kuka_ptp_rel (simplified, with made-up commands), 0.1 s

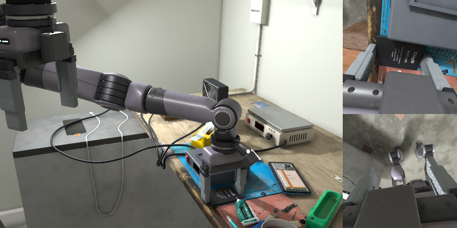R joints 120 -5 -91 67 -61 97 -105, 398 67 326, 0 0 -100, 0 -100 0, 94. L joints 66 32 -52 36 58 -87 133, 584 417 17, 1 0 -100, 71 70 1, 85. Torso joints 321. Camera 769 -274 497, -40 84 -36, 90 43 0

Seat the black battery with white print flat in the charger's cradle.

L: PTP_REL {A1 -0.01, A2 0.03, A3 0.01, A4 0.07, A5 0.00, A6 -0.02, A7 0.04}
L: GRIP(82.8)
